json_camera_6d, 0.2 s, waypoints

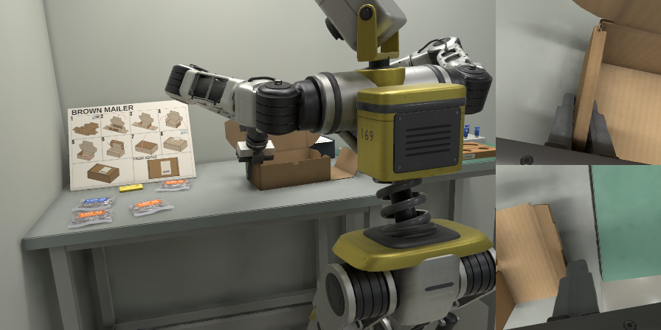R 362 -59 1466, 7 97 23, 96 -13 24, 0. L 13 33 1406, -10 79 61, 97 -7 25, 11. Base. Camera 386, -7 -97 -23
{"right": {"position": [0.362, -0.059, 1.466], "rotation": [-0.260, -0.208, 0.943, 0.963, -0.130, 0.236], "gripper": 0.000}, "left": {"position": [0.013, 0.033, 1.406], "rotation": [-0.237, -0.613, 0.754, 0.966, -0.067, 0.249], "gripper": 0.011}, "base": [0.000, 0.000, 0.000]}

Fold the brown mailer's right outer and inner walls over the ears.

{"right": {"position": [0.358, -0.055, 1.467], "rotation": [-0.273, -0.206, 0.940, 0.960, -0.126, 0.251], "gripper": 0.000}, "left": {"position": [0.012, 0.048, 1.408], "rotation": [-0.233, -0.598, 0.767, 0.962, -0.025, 0.272], "gripper": 0.008}, "base": [-0.001, 0.000, 0.001]}
